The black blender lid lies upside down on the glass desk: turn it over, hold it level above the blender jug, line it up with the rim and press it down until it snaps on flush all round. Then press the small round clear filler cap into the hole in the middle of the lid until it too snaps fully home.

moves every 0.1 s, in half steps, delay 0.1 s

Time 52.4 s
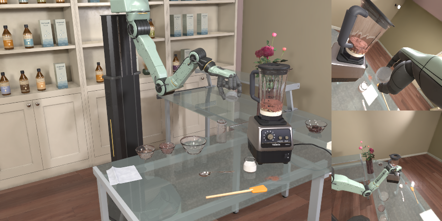C517 R580597632518595474582471451038t520517649i519594650m508554576r487551567e501605709

R537404503468498512500
R540406505466500513500
R542406508466500513500
R545410512466500515500
R548416515466500515500
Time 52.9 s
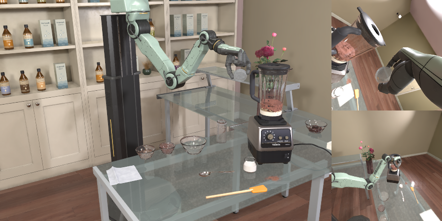C517 R590571632508584446586467461038t520517649i519594650m508554576r487551567e516594709

R550424519468500514500
R555432520468500516500
R559444523467500519500
R564454524467500519500
R566466526469498520500t501513499i501486498r500501500
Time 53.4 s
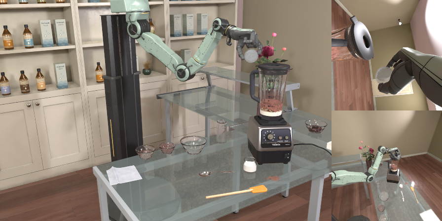C517 R604551636495563423591471471038t520517649i519594650m508554576r487551567e531585716

R568480528469496520500
R568492528469496520500
R566504528472494522500
R562516527472494522500
R557526524471494520500
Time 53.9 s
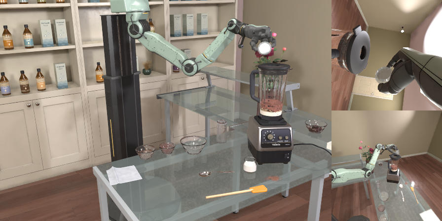C517 R622547643488538408597483480039t520516649i519594650m508554576r487552567e539581726

R548532517473494519500
R538534509475496519500
R525532503477496517500
R514530499480498512500
R505526495483500509500
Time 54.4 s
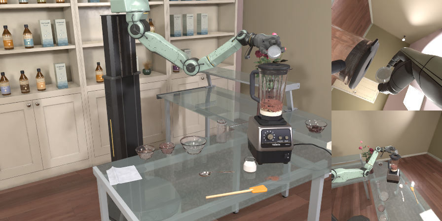C517 R633554646487512402599496486039t520516649i519594650m508554576r487552567e538584731

R501518494487500509500
R499510494493500505500
R497504496
R498502498
hold
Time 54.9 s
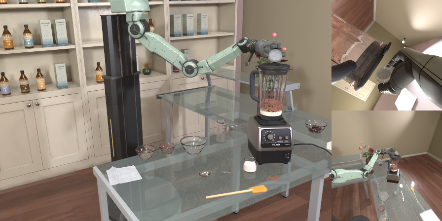C517 R634558645486504401599500486039t520516649i519594650m508554576r487552567e537585731

hold
R500516498
R500530498502500500500
R500528502508500498500
R501514506516500497500
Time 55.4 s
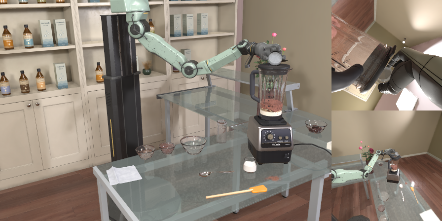C517 R634562645486506401599500486039t520516649i519594650m508554576r487552567e536587731

R500506510520500498500
R500506510522500498500
R502508508522500496500
R501506506522500496500
R501506504522500498500
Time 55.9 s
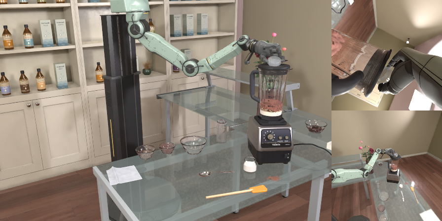C517 R634565648487526404599500486037t520518649i519592650m508554576r487552567e539583731

R500506502522500498500
R498508500520500496500
R498508500518500497500
R500508502
hold
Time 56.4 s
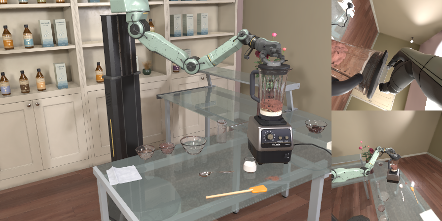C517 R634566648488540409599499486036t518519649i519593650m508554576r487552567e540580729

hold
Rt504509499i502491499
Rt501503500i500497500
Rt500499500i500501500
hold
Rt500499500
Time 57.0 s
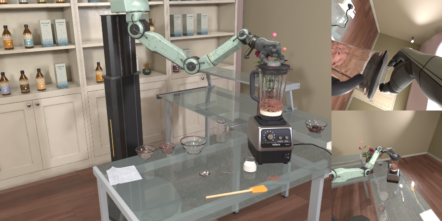C517 R634567649487541410599500486039t517517649i518595650m508554576r487552567e540580729

Rt501499500i501500500
Rt501497500i500502500
Rt502493500i501507500m500499504r500498503
Rt502492500i500510500m500498508r500497507
Ri501506500m500498509r500497508
Rt501498500m500499508r500498507
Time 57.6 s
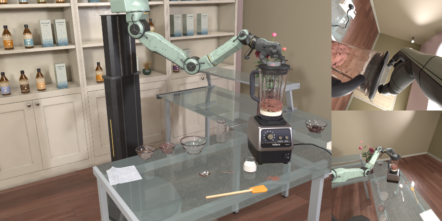C517 R634567649487541410599500486050t518510649i519604650m508553582r487549572e540580729

Rm500500505r500500505
Rm500500504r500500504
hold
hold
hold
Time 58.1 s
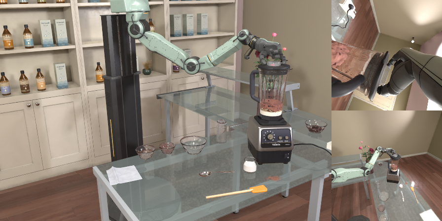C517 R634567649487541409599500486050t519509649i520604650m508552589r487548579e540580729

hold
R500492500
R500484498502500500500
R500474498516502497500
R500468498528502497500
R500476498520500498500
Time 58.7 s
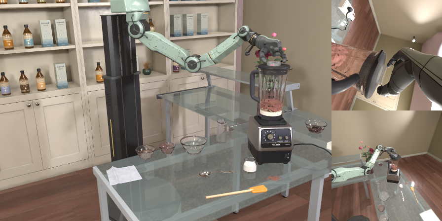C517 R634562649487550414599500485050t519509649i520604650m508552589r487548579e543574726

R498492498
R500500500502500500500
hold
R500498500502500500500t501502500i500497500
R498496498512500498500t501506500i500494500
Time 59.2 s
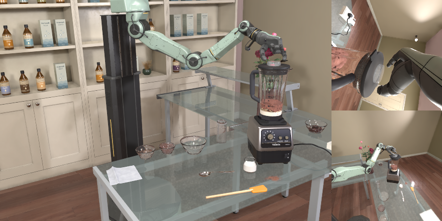C517 R634561649488553416599500486050t519509649i520603650m508552589r487548579e543573725

R499492496521502494500t500509500i500491500
R499490494529504492500t500511500i500489500
R499490494533506492500t500511500i500489500
R499490494535504493500t500510500i500489500
R499490496535504493500t500509500i501489500
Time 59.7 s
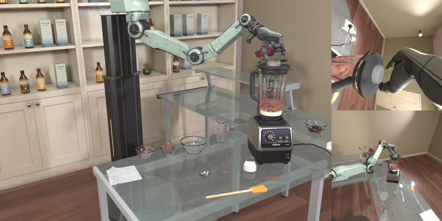C517 R634560648489574434598499482027t520523649i520588650m508552589r487548579e545563718

R499488494533504492500t500509500i501491500
R499490494533504492500t500508500i500496500
R498490492533504492500t500503500i500497500
R499490494535504491500t500499500i499500500
R499492494535504491500t501505499i501493499m500500499r500500499
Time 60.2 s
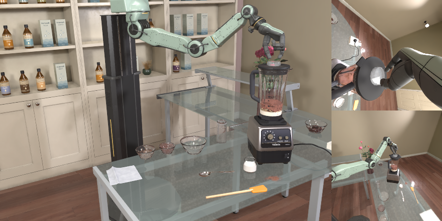C517 R634558648493592461597498477015t520532649i520579650m508552589r487548579e545550709

R498492492533504494500t500501500i500499500m499500500r500500501
R498492492533504492500t500504499i500497499r500500499
R499492494533506492500t499499501i499503501r500500501
R499496494531504492500
R497500494527504493500
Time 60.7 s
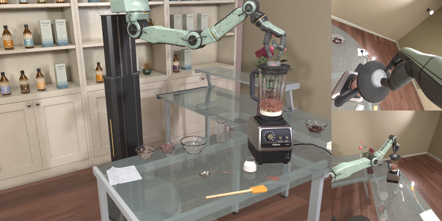C517 R634557647498600492596500473012t519534649i520578650m508552589r487548580e542538700

R497512496517502495500
R500522498
R502524500502500500500
R502520500
R502520500
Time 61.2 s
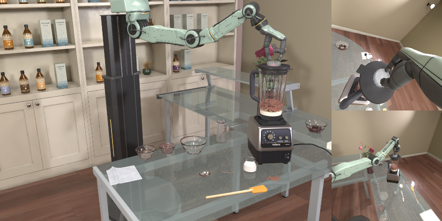C517 R634561647500600500596500472013t519533649i520579650m508552589r487548580e540538698

R502526500
R504534497
R506542497t501500499
R506544497
hold
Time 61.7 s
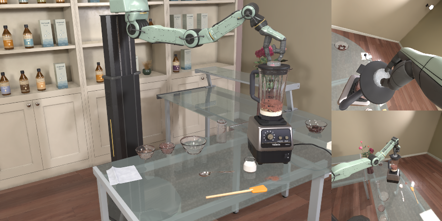C517 R634561647501600499596498472013t519533648i520579650m508552589r487548580e540539698

hold
Rt501500500i500499499
R504540497t501501500i501498499r500500499
R504520497t500491503i499509502
R502496500t500471503i499528503
R497472505498500498500t500457500i499540501r500500501
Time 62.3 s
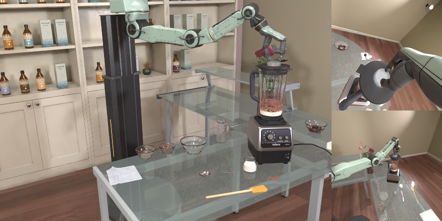C517 R634561647500600500596500472017t519530649i521580650m507552589r487548579e540538698

R487450509495500493500t501464497i500537496r500500501
R476448515492500489500t500480496
R471456518491500485500
R471464520491500483500t500497499
R471464520489500484500i500501500
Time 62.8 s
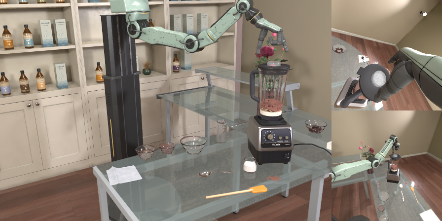C517 R630550650510599493595488472082t519488647i520624648m507552589r487548580e538550699

R471464520489500484500
R473466517491500485500
R478476512494500491500
R489490506497500496500
R500498500
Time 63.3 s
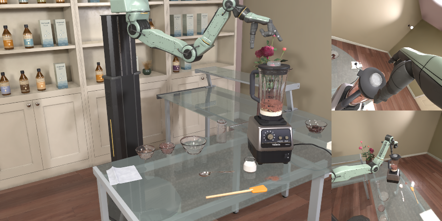C517 R623541654523596485593473474083t520487647i520625648m507552589r487548580e536559700

hold
hold
hold
hold
hold
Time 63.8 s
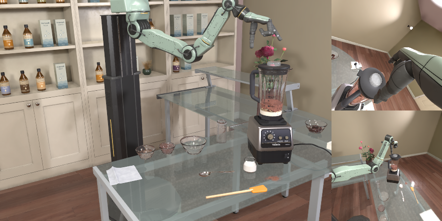C517 R624541654523596485593474474083t520487647i520625648m507552589r487548580e536559700

hold
hold
hold
hold
hold
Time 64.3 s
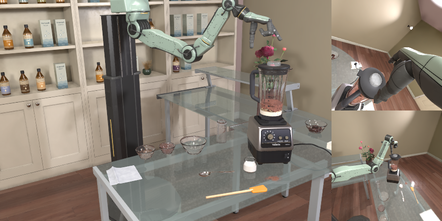C517 R624541654523596485593474474083t520487647i520625648m507552589r487548580e536559700

hold
hold
hold
hold
